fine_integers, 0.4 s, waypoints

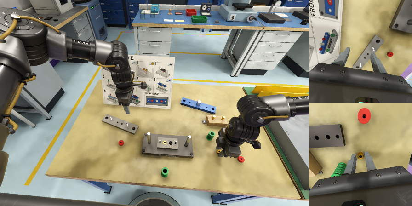R 382 -283 22, 0 0 -100, -100 0 0, 26. L 544 169 112, 0 0 -100, -100 0 0, 62. Base. Camera 128 6 629, 66 5 -75, 8 -100 0
38189,-28252,2205,-22202,22193,-18,2640,54358,16913,11232,-22164,22239,1,6192,0,0,0

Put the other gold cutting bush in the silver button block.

38197,-28208,2603,-22186,22189,-32,98,54362,16930,11225,-22164,22244,20,6192,0,0,2
